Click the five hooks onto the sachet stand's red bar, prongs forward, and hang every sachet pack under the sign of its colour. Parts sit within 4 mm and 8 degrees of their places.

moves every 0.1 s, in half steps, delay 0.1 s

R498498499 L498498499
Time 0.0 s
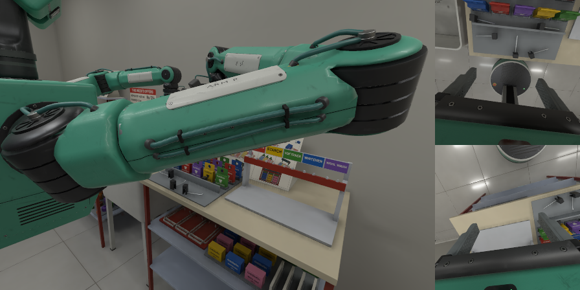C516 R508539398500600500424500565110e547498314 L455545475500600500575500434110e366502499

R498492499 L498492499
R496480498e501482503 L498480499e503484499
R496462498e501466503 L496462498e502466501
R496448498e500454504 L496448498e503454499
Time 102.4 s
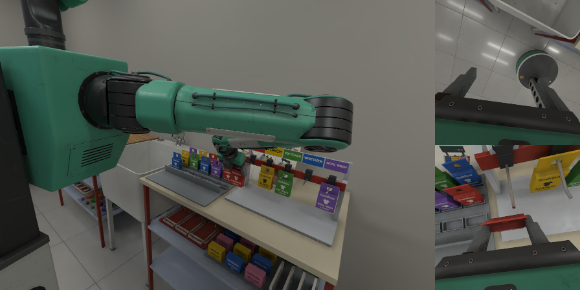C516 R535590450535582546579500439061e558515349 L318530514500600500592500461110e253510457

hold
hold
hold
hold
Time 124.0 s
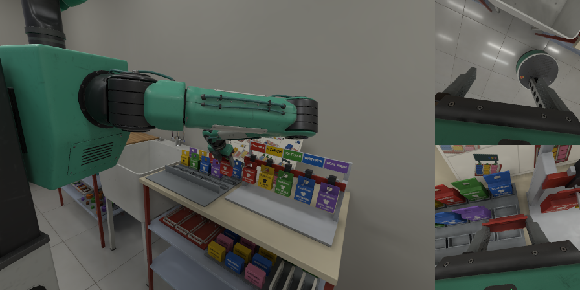C516 R521589474534582546581500441061e558517379 L318530514500600500592500461110e253510456

R530500407e502492400
R564502420500502500500
R580500438500502500500
R572500456
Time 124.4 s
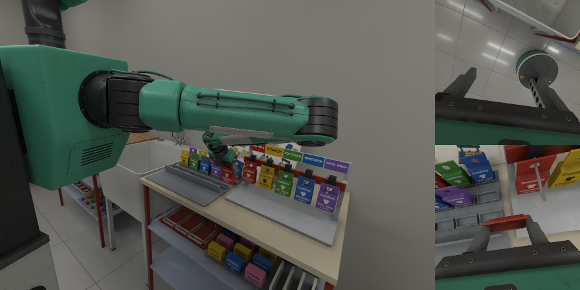C516 R526590455535582546580500440061e559516359 L318530514500600500592500461110e253510456

R550498472
R524498488
R507498495
hold
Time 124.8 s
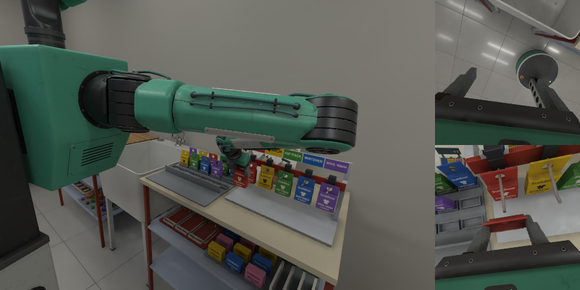C516 R537590449535582546580500439061e557515345 L318530514500600500592500461110e253510457

hold
R507500508
R517502520
R524504528
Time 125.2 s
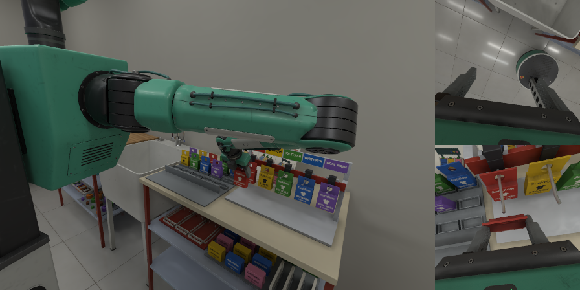C516 R538590450535582545579500439061e557515346 L318530514500600500592500461110e253510457

R525504531
R526504532
R526502532
R520506526
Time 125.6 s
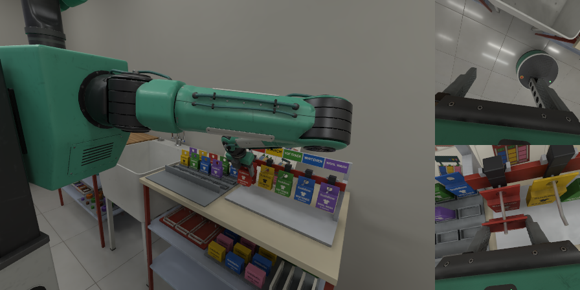C516 R543591456535582545579500439061e558515350 L318530514500600500592500461110e253510457

R513508518
R505506507
hold
hold
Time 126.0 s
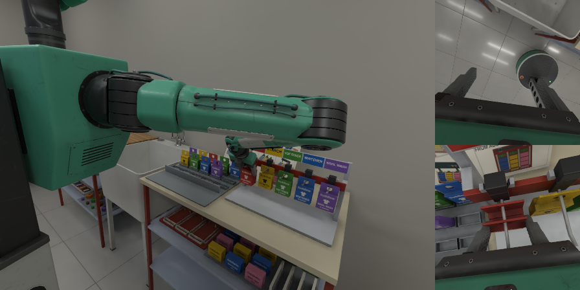C516 R546593461535582545580500439061e558516354 L318530514500600500592500461110e253510456

R501500498500500500510
R501500498500500500506
hold
hold
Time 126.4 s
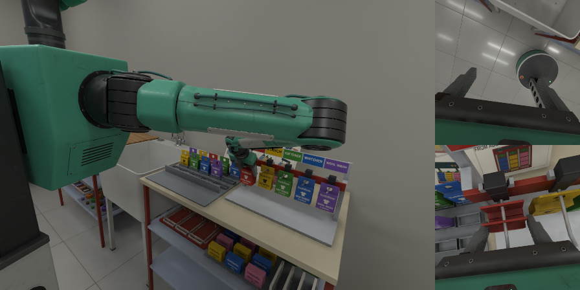C516 R546593461535582545580500439067e558516354 L318530514500600500592500461110e253510456

R495488493
R489472483
R478452473
R469436464
